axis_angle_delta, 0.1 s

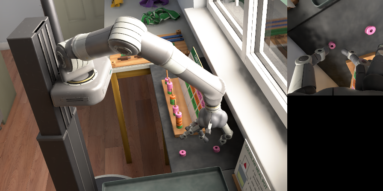R 597 -94 61, 2 8 -100, -95 30 1, 40, tips 0 -32 176, 30 125 156, 0 31 178, -30 119 162. Camera 531 -1227 1083, -14 81 -56, 99 10 -11

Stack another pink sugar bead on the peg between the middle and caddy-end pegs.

position: 1.0 -0.1 -0.6; rotation: -0.88 0.26 -0.41 5.0; gripper: 4.1; thumb: 0.0 -0.1 0.1; index: 0.0 0.0 0.0; middle: 0.0 0.0 0.0; ring: 0.0 0.6 -0.6
